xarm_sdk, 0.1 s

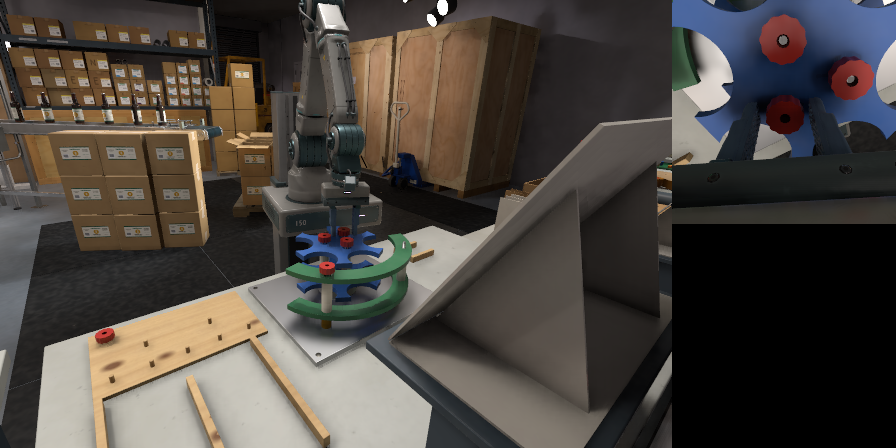R 378 -15 150, 0 0 -100, -21 -98 0, 43. Base. Camera 1098 -338 470, -86 36 -36, 38 93 2
arm.set_servo_cartesian([378.4, -14.7, 149.8, 180.0, -0.2, -12.2])
arm.set_gripper_position(332)
base.move(0.0, 0.0, 0.0)

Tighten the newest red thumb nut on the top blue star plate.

arm.set_servo_cartesian([378.5, -14.7, 149.8, 180.0, -0.2, 19.3])
base.move(-0.1, 0.0, 0.0)
